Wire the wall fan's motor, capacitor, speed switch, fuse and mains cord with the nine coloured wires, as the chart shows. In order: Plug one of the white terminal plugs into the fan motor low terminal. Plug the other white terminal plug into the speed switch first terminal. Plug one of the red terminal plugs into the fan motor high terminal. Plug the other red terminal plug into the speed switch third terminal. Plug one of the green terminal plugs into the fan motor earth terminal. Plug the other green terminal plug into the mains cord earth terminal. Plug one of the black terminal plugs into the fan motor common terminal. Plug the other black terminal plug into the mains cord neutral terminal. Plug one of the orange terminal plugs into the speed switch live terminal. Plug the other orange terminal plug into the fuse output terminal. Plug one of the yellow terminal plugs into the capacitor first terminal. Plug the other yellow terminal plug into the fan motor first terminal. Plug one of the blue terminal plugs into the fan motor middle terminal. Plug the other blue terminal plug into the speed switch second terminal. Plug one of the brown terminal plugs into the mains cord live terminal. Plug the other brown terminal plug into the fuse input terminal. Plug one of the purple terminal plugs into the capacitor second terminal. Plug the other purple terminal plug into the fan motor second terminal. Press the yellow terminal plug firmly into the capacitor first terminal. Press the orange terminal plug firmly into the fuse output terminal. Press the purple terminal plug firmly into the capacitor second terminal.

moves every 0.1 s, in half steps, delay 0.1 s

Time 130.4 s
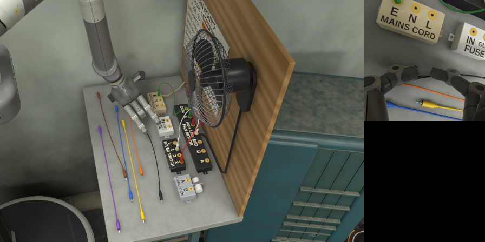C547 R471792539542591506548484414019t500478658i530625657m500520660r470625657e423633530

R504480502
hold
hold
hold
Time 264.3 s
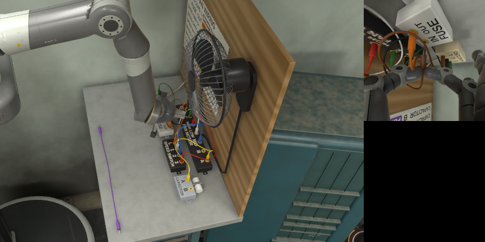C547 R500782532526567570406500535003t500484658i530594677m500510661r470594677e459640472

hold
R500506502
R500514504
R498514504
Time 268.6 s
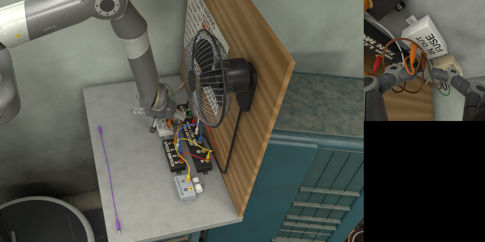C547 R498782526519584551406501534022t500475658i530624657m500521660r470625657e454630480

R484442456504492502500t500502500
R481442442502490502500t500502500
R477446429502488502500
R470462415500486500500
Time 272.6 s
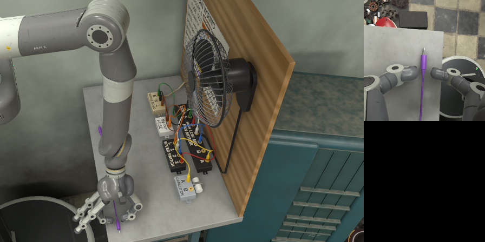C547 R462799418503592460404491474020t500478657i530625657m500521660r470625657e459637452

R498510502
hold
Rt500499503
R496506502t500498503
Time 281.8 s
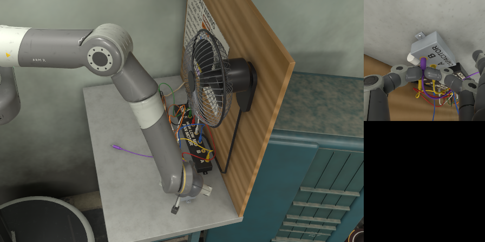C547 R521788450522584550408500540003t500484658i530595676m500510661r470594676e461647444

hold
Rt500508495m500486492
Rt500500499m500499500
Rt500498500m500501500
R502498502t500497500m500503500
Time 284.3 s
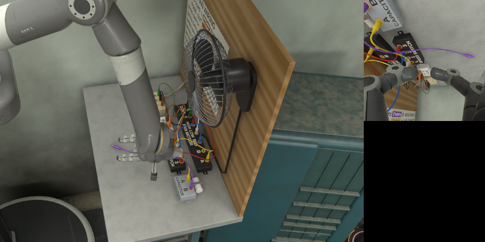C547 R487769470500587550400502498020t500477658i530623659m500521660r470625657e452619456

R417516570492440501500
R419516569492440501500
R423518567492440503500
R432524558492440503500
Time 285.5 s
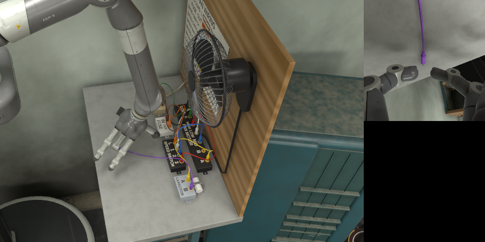C547 R457790495461592506467492406020t500477658i530623659m500521660r470625657e450633495

hold
hold
R498514500
R496530498500502500500
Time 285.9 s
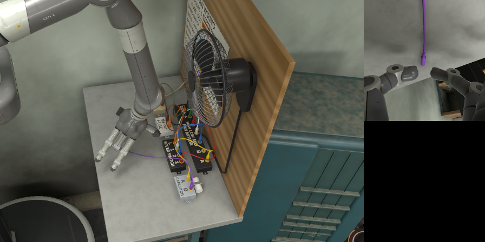C547 R457791495461592505468492406020t500477658i530623659m500521660r470625657e450635496

R496540498
R500540498500504500500
R498532498
R498520500
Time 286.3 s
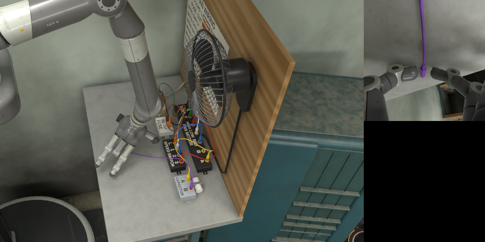C547 R456799494460592506466491406019t500478657i530623659m500521660r470625657e453642495

R500510498500502500500
hold
hold
R500508496498500500500t500502502i500502498m500495500
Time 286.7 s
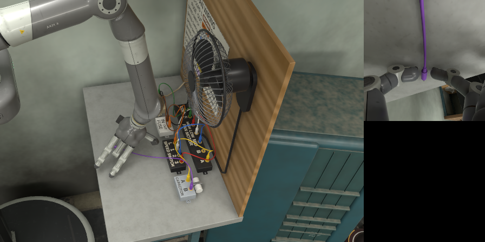C547 R456800495461592507465492407018t500479656i530623659m500521660r470625657e453642495

hold
Rt500502502m500495500
Rt500502502m500495500
Rt500502502m500495500
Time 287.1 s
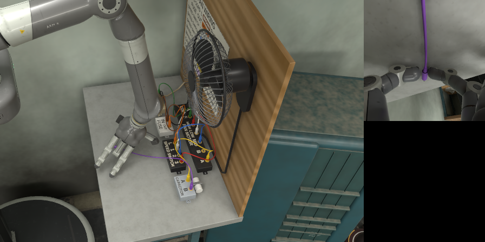C547 R456800495461592507465492407010t500481656i530622659m500515660r470625657e453642495

Rt500502502m500495500
Rt500502502m500495500
Rt500503502m500495500
Rt500500501i500502498m500496497r500499501
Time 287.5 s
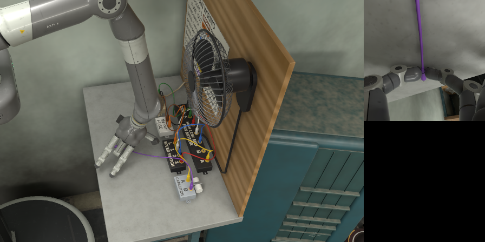C547 R456800495461592507465492407004t500483657i530622659m500511661r470625657e453642495

Rt500506497i500499501m500488492r500494505
Rt500511494i500496504m500480486r500493506
Rt500512493i500492506m500479485r500492506
R498504496t500513493i500491507m500477485r500492506
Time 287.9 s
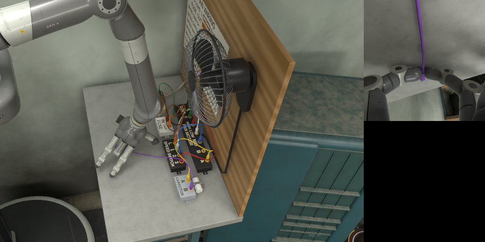C547 R456800495461592506465492407004t500483656i530620661m500510660r470618662e453642495

R498498496r500492506
R498488498i500492506r500492505
R498474500t500514492i500492506r500492505
R500470500t500513493i500492505m500480486r500492505
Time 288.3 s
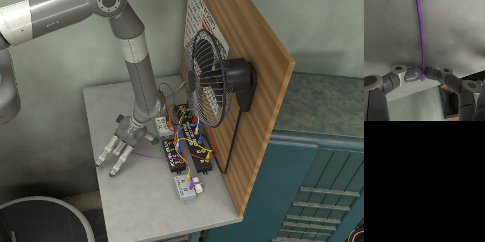C547 R456797494461592506465491407003t500483657i530612667m500510661r470608669e452640495

R500478500t500509495i500492505m500485490r500492505e499480488
R500488500t500506497i500492505m500489493r500492505e501490490
Ri500492505r500492504e500496498
Rr500495502
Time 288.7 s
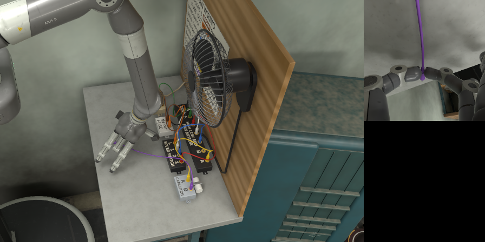C547 R456794494461592506465491407003t500483657i530603673m500509661r470599675e452636494

Ri500498501
R500500500r500498501
R502492500501500494500
R506480501504500480500
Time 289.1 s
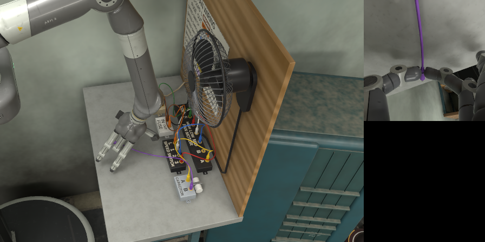C547 R456793494462592506465492407003t500483658i530600674m500509661r470595676e452635494

R512462499505500466500i500499500m500490494
R522440496504500460500t500507496m500489493
R533426495502502456500t500509495i500498500m500487492
R538424498500504454500t500508495i500497501m500488492r500499500
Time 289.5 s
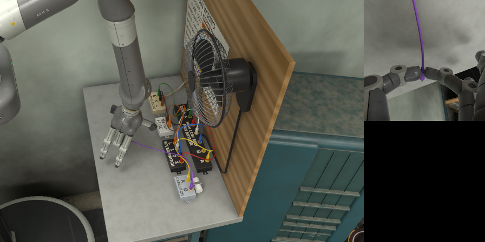C547 R462781494490599509464505407003t500483658i530599675m500509660r470595677e446616485

R551432497496504453500t500509495i500496502m500487492
R569448495495504451500t500510494m500484490
R591466497492506453500t500511493m500482488r500501499
R611482496490506453500t500513492m500480487
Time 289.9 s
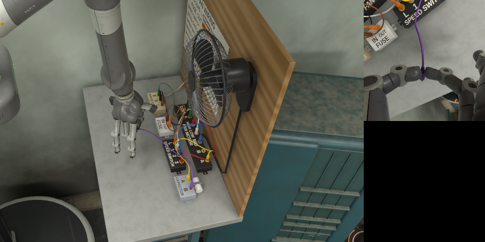C547 R478769493526596505465514408003t500483657i530595676m500509661r470594677e443607472

R621492499488506455500t500514491m500478485e518530518
R625494498484508458500e516538548
R627494498479506464500t500516491m500477485
R629494498477504468500
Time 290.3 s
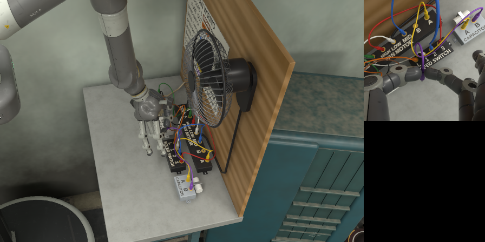C547 R505767492554584493465514407003t500483658i530595677m500510661r470594676e446614480

R625498500477504472500
R617504499478502478500m500475483
R597518499478500482500
R568536498479500484500
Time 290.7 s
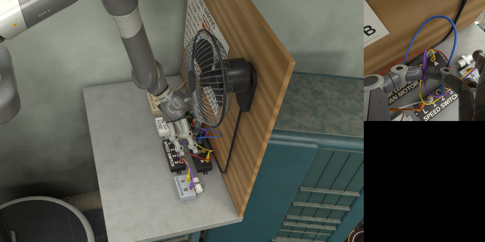C547 R530767491566572479465504406003t500484658i530595677m500510662r470594676e448627493

R540552500487500491500
R520560500494500495500
R510554499
R504540498
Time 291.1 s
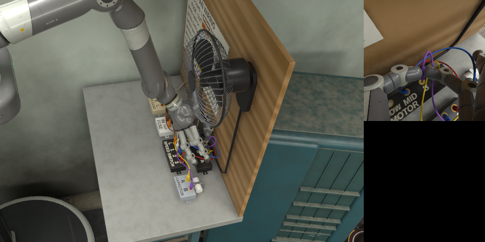C547 R537779490569567474465500406003t500484658i530595677m500510662r470594676e451641498

R502524500t500515492i500499500m500476484
R500510502t500513492m500478485r500499501
Rt500510495i500497501m500483490r500497502
Rt500509495i500498501m500484491r500498501
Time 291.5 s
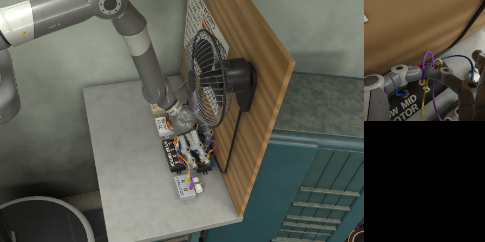C547 R537782490569567474465500406003t500484659i530593677m500510662r470594677e452644498

Rt500511494i500499500m500482489r500499500
R500502500498500500500t500513492i500501499m500480487r500501500
R500508502496500502500t500514491i500502499m500478485
R502514504494500501500t500516490m500476483r500501500
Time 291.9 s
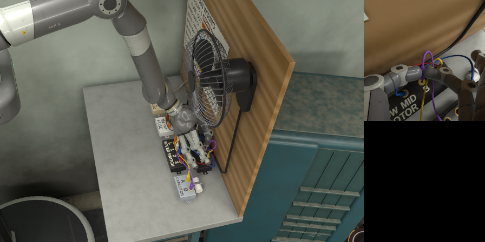C547 R537782490569567473465498406002t500484659i530593677m500509662r470594677e452645499

R502516502t500517489m500474481
R500514500498500500500
R498512500
R496508502500500500500
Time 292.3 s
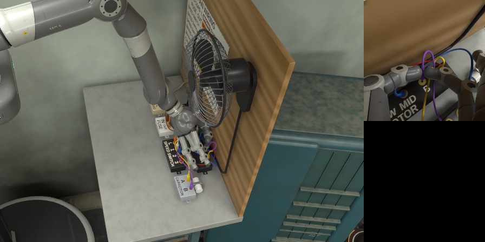C547 R537785490568567472466496406002t500484659i530594676m500509662r470595677e452647500

R494506503503500508500
R488506503509502515500
R482508502512502521500
R480510502514502525500
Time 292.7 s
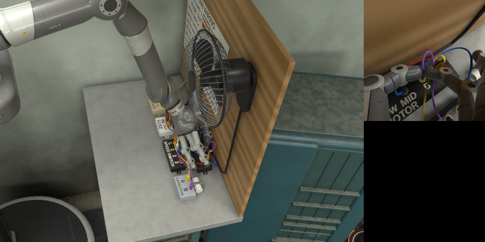C547 R535785491561575475465497406002t500484659i530594676m500509662r470594677e452644497

R486512503516502526500e509482467
R492514501514500525500e516492453
R496512502510500517500
R496516502
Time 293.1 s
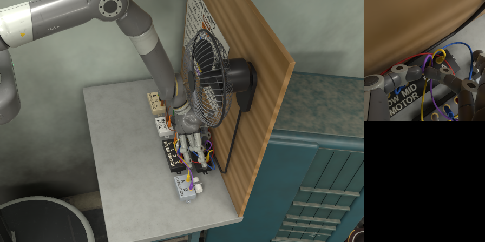C547 R534786491548586482466500406002t500484659i530594676m500509662r470594677e455641489

R496520504
R494524503
R496526502
R498524500
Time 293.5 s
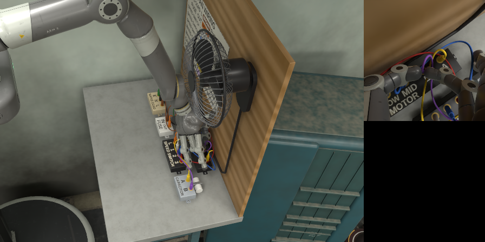C547 R534788491548586483466500406003t500484659i530594676m500510661r470594677e455642489

R498518500
hold
hold
R498512502
R498506502
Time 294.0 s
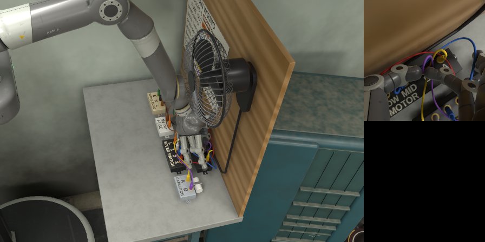C547 R534788491547586483466500406003t500484659i530594676m500509661r470594677e455642489

R498502502
R498498502
hold
hold
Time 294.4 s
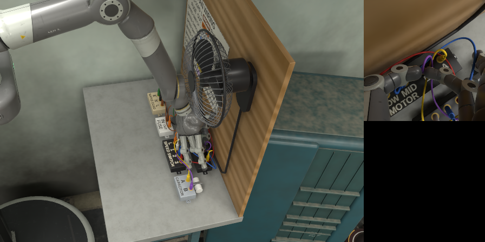C547 R534788491547587483466500406002t500484659i530594676m500509662r470594677e455641489

Rt500515490i500503499m500477484r500503498
Rt500507495i500514493m500490491r500515492
Rt500497499i500521488m500505497r500521488
Rt500494500i500516490m500511498r500521487
Rt500493500i500516489m500512500r500519486
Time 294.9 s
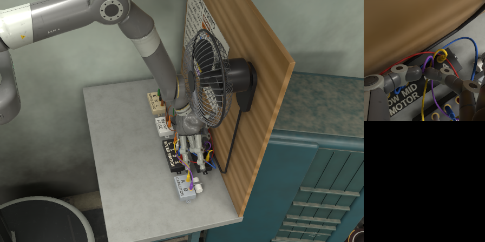C547 R534787491547587483466500406008t500482658i530612667m500513659r470613667e455641489

Rt500493499i500512490m500508501r500517485
Rr500514487
R500500500500500500500i500503497m500499500
R500496500i500505496m500499500r500507493
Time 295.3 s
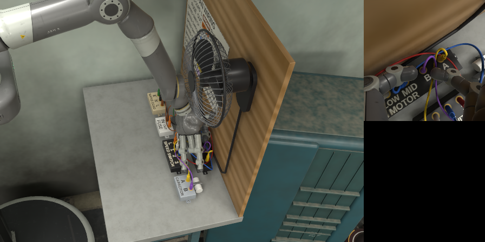C547 R534787491547587483466500406021t500476657i530620661m500521660r470629652e455641489

R500488498r500498502
R498476500r500494506
R496464500t500501500i500501499
R488456499
